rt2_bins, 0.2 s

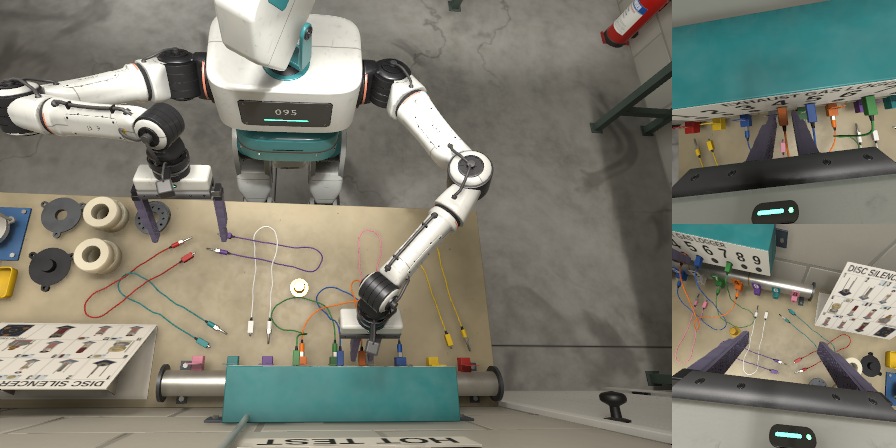R 415 -197 378, 44 1 -90, 2 -100 0, 128. L 660 182 215, 43 -1 -90, -2 -100 0, 29. Base. Camera 671 28 1214, -32 9 -94, 2 100 9

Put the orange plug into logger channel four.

0 128 128 128 128 128 128 0 127 128 130 128 128 128 192 128 128 128
